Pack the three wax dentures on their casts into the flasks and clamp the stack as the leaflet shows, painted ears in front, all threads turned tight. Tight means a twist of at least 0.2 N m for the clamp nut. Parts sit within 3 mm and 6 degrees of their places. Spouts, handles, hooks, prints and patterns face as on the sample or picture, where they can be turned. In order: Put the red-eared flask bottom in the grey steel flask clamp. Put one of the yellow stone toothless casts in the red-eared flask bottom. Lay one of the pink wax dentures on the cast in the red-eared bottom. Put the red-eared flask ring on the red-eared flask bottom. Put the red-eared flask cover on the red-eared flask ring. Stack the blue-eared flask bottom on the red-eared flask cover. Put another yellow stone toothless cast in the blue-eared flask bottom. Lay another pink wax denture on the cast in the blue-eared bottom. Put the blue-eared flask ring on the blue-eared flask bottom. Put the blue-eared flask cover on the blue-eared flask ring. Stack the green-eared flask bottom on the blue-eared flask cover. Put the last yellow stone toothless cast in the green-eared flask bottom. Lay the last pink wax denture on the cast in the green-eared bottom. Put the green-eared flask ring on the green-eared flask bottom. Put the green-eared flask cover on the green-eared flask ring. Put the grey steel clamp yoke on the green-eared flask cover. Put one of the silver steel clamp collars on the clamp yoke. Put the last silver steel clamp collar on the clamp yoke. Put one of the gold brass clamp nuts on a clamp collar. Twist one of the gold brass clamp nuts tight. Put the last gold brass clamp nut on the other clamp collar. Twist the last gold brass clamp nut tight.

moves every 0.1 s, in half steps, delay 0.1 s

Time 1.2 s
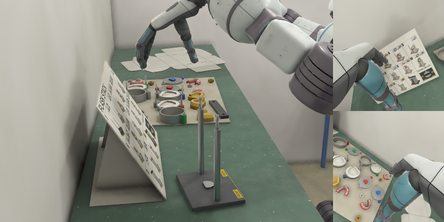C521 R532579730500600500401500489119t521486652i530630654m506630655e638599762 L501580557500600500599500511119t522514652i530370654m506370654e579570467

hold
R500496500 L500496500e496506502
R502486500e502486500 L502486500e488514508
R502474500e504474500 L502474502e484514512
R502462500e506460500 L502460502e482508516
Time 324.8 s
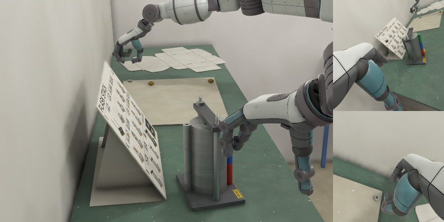C521 R455632748496600501402496518015t524533633i526583636m509554593e585559701 L542590420497597523568519429119t522514652i530370654m506370654e669547378

R500574498e487530491
R500582498e483532488
R500576498e483538488
R500552500
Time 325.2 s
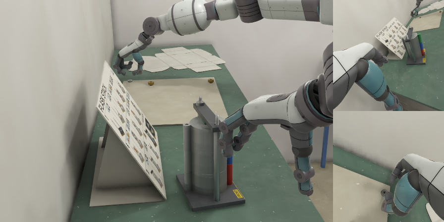C521 R455647747496600501402496517015t524533633i526583636m509554593e583565699 L541590420497597522568519429119t522514652i530370654m506370654e669547378

R502534500
R500512500500500500500
hold
hold
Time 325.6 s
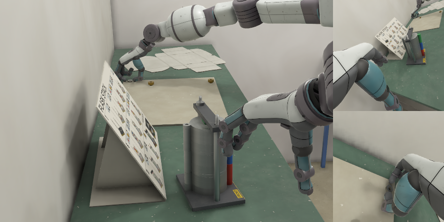C521 R455653747497600501402496517015t524533633i526583636m509554593e581570697 L541590420497597522568519429119t522514652i530370654m506370654e669548378

Ri499500499
Rt500501500i500498500
R500498502t500505500i500495500
R498498502
R498498502i501495500
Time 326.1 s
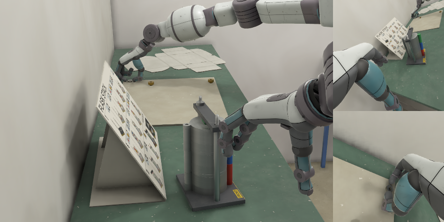C521 R455653747497600501402497517011t524536633i526580636m509554593e581570697 L541590420497597522568519429119t522514652i530370654m506370654e669548378

Ri501495500
Rt500501500i501495500
Rt500499500i500498500
Rt500501498i500497498m500500499
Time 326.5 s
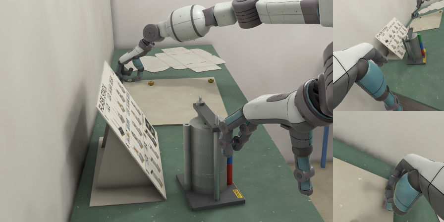C521 R455653747497600501402497518006t524538634i527575636m509554593e580571697 L541590420497597523568519429119t522514652i530370654m506370654e669548378

Rt501506497i501494496m500500496
Rt501508496i501492496
Rt501507497m500500496
Rt500507498i501493497m500500496
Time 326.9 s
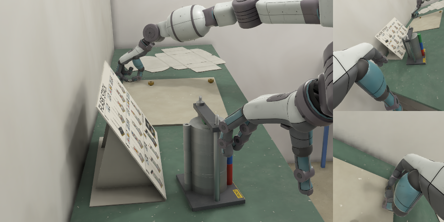C521 R455653747497600501402497517005t525539632i527574635m509554589e580571697 L541590420497597523568519429119t522514652i530370654m506370654e669548378

Rt500504499i501496498m500500496
Rm500500496
Rm500500496
Rm500500496
